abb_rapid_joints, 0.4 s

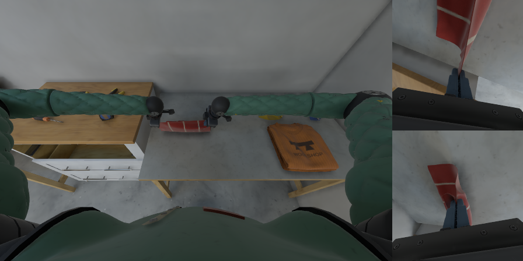R joints 74 44 -98 123 -125 63 -7, 647 -58 944, 28 26 -93, -96 0 -29, 2. L joints 81 52 -106 125 53 -83 -9, 647 237 945, 28 21 -94, -96 0 -29, 2. Torso joints 802. Base. Head 0 53. Camera 139 1 1552, 60 0 -80, 0 -100 0
T_ROB_R: MoveAbsJ [74.5,44.1,-97.8,122.6,-125.3,63.4,-6.6], vmax, fine, tool0;
T_ROB_R: g_MoveTo 1.9;
T_ROB_L: MoveAbsJ [81.2,52.2,-105.6,124.6,52.6,-83.3,-9.0], vmax, fine, tool0;
T_ROB_L: g_MoveTo 1.9;
Set_torso [801.6];
Set_base [0.0,0.0,0.0];
Set_head [0.0,52.7];

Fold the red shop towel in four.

T_ROB_R: MoveAbsJ [69.0,44.9,-100.9,127.7,-140.4,64.0,1.0], vmax, fine, tool0;
T_ROB_R: g_MoveTo 0.0;
T_ROB_L: MoveAbsJ [76.1,53.4,-109.2,129.7,40.1,-83.3,-1.1], vmax, fine, tool0;
T_ROB_L: g_MoveTo 0.3;
Set_base [0.0,-0.1,0.0];
Set_head [-0.1,52.6];
